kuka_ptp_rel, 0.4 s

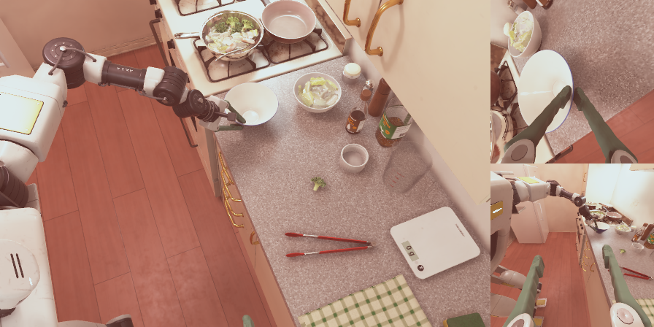R joints 77 64 -20 132 -55 33 -104, 425 -161 362, 5 94 -34, 98 2 19, 124. L joints 119 62 -107 95 -42 -23 -121, 717 493 69, 63 6 -77, -64 -53 -56, 6. Torso joints 467. Camera 442 -288 1211, 18 47 -86, 93 -36 -1

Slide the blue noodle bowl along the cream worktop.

R: PTP_REL {A1 -0.20, A2 0.18, A3 0.16, A4 0.06, A5 0.14, A6 0.11, A7 -0.01}
L: PTP_REL {A1 -0.21, A2 1.03, A3 0.11, A4 -1.00, A5 0.79, A6 1.10, A7 -2.00}
L: GRIP(42.0)
